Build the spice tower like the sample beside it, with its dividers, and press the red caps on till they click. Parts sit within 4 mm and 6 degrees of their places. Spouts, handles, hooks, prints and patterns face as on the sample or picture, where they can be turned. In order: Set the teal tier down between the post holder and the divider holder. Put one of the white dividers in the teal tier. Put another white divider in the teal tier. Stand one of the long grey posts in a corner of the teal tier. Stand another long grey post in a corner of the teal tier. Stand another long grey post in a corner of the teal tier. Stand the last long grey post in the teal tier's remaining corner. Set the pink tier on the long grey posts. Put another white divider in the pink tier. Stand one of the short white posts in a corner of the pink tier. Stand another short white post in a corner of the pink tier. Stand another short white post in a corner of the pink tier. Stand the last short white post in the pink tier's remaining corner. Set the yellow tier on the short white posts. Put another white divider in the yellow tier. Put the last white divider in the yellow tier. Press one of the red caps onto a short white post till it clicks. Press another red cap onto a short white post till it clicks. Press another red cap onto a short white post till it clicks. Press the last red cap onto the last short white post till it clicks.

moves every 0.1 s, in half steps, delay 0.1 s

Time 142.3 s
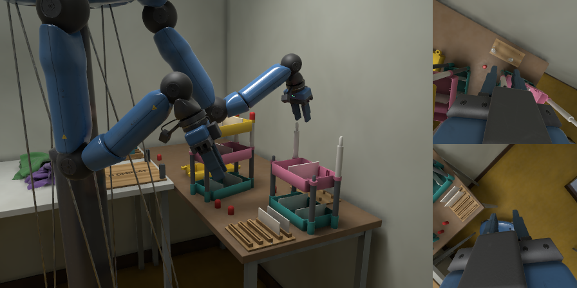C515 R504579469543590495488500401034e414572479 L587579620528593524565500424034e501560590

L522562567496504504500
L514574557496504504500
L507582544496502502500
L500588532498502502500
L494590524
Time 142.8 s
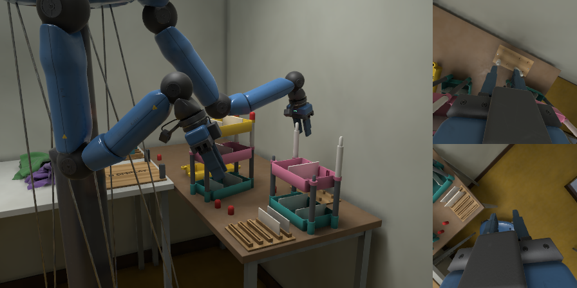C515 R504579469543590495488500401034e414572479 L591600634525595520563500422034e502558596

L491586519498502500500
L491570513
L494546506500502500500
L496524502
L498508500
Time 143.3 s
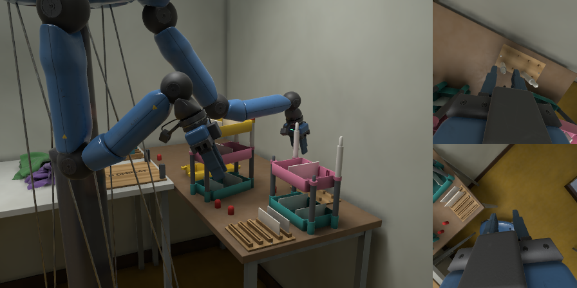C515 R504579469543590495488500401034e414572479 L589616638524595519562500421034e500559597

hold
hold
hold
L500512500
L500524498
L500536498
